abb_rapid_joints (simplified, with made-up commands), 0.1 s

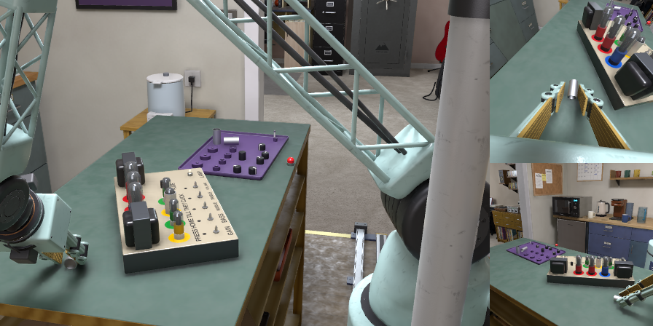R joints -32 41 121 -70 48 156, 693 129 33, 33 -62 -71, -88 -47 0, 36. Torso joints 101. Base. Camera -98 750 595, 48 -80 -37, -86 -52 -1
MoveAbsJ [-31.6,41.2,121.2,-70.0,48.4,155.9], v10, fine, tool0;
g_MoveTo 36.3;
Set_torso [100.8];
Set_base [0.0,0.0,0.0];

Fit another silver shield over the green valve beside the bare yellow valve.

g_MoveTo 36.8;
Set_base [0.0,-0.1,0.0];
